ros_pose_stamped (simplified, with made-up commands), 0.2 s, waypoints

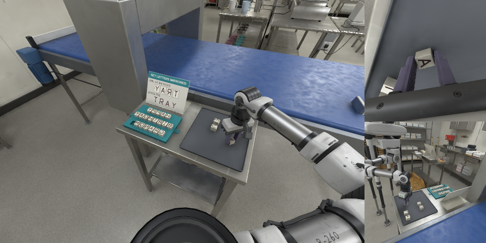R 666 -199 27, 1 0 -100, -31 95 0, 30. Base. Head 2 46. Camera 251 2 559, 70 2 -72, 3 -100 0
pose: {position: {x: 0.6660, y: -0.1988, z: 0.0272}, orientation: {x: -0.158, y: 0.987, z: 0.000, w: 0.005}}
gripper: {position: 0.0305}
base: {forward: 0.0000, left: 0.0000, turn_left: 0.000}
head: {pan: 0.031, tilt: 0.799}

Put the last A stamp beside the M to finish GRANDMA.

pose: {position: {x: 0.6659, y: -0.1988, z: 0.0277}, orientation: {x: -0.151, y: 0.989, z: -0.001, w: 0.004}}
gripper: {position: 0.0000}
base: {forward: 0.0001, left: 0.0001, turn_left: 0.000}
